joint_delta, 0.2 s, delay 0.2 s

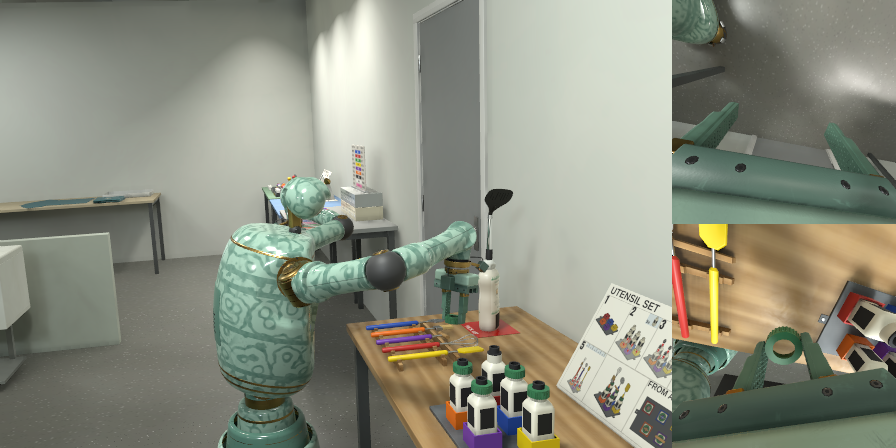R joints 133 59 -108 100 -117 125 -34, 494 -346 985, -11 -5 -99, 48 -88 -1, 42. L joints 109 34 75 94 40 128 5, 196 677 964, 0 0 -100, 0 100 0, 110. Torso joints 207. Base. Camera -64 -1811 1502, 17 97 -16, 98 -18 -5

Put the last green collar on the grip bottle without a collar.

R575528397389446520141490 B500500500
